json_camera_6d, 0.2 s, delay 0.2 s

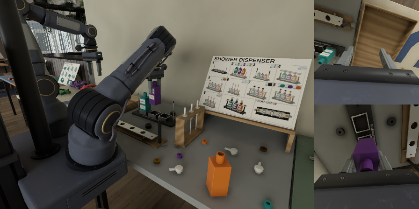R -14 -83 993, 2 94 34, -74 24 -63, 50. L -362 -182 986, 2 94 35, -88 -15 45, 66. Base. Camera 444, -2 -94 -35
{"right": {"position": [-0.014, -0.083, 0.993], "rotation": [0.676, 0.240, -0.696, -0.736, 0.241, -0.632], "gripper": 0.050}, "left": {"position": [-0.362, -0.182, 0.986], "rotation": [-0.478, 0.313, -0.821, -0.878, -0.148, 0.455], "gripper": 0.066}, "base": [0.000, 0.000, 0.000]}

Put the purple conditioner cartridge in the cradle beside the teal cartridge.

{"right": {"position": [-0.017, -0.055, 1.013], "rotation": [0.772, 0.203, -0.602, -0.635, 0.281, -0.720], "gripper": 0.039}, "left": {"position": [-0.362, -0.182, 0.986], "rotation": [-0.478, 0.312, -0.821, -0.878, -0.148, 0.455], "gripper": 0.066}, "base": [0.000, 0.000, 0.000]}
